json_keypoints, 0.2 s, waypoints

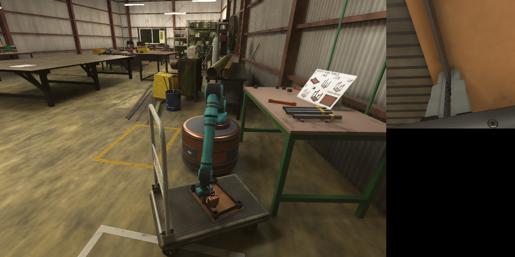R -96 -819 211, -2 0 -100, 87 50 -2, 4. Base. Camera -163 -1858 1214, -1 91 -40, 100 1 1
{"arm": {"points": [-93.9, -818.6, 330.6, -106.6, -825.1, 210.9, -85.9, -813.1, 210.4]}, "base": [0.0, 0.0, 0.000]}

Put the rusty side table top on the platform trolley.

{"arm": {"points": [-95.6, -818.4, 330.7, -119.0, -832.2, 210.7, -72.3, -805.3, 210.6]}}
